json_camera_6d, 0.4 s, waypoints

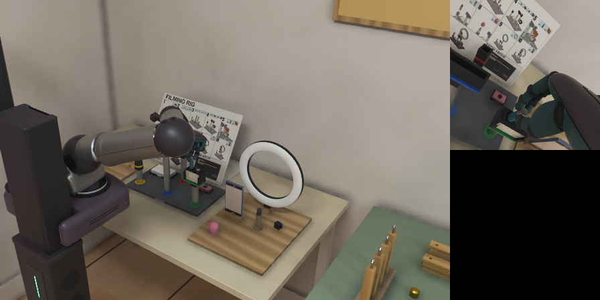R -122 24 1695, -1 86 50, 57 -41 71, 6, tips 15 35 124, 24 55 126, 6 57 125, -10 43 56, -22 42 51. Base. Camera 1781, 2 -88 -47
{"arm": {"position": [-0.122, 0.024, 1.695], "rotation": [-0.822, -0.296, 0.486, 0.569, -0.408, 0.714], "gripper": 0.006, "thumb": [0.015, 0.035, 0.124], "index": [0.024, 0.055, 0.126], "middle": [0.006, 0.057, 0.125], "ring": [-0.010, 0.043, 0.056], "little": [-0.022, 0.042, 0.051]}, "base": [0.000, 0.000, 0.000]}

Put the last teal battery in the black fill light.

{"arm": {"position": [-0.121, 0.027, 1.696], "rotation": [-0.822, -0.297, 0.486, 0.569, -0.408, 0.714], "gripper": 0.000, "thumb": [0.015, 0.045, 0.121], "index": [0.023, 0.051, 0.124], "middle": [0.006, 0.051, 0.123], "ring": [-0.011, 0.042, 0.056], "little": [-0.022, 0.042, 0.051]}, "base": [0.000, 0.000, 0.000]}
